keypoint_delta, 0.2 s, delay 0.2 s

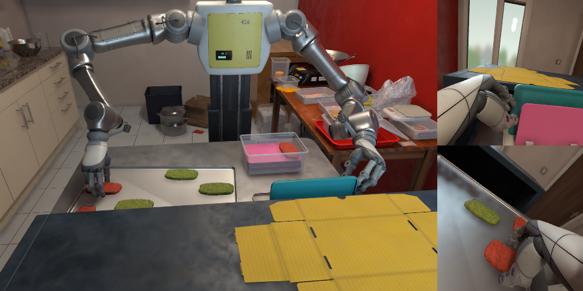R -376 594 804, 0 100 -1, -4 -1 -100, 57, tips 12 12 134, 25 85 136, 7 85 135, -11 44 69. L 353 498 678, -61 65 -46, -37 29 88, 15, tips 16 -35 134, 25 -66 136, 7 -66 135, -11 -44 71. Base. Camera 614, 0 48 87, 100 1 0

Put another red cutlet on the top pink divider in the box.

R501490500500499484501499515t500509500i500496500m500496500r500500495 L500500499501499497498502505t500500500i500500500m500500500r500500500 B500500500
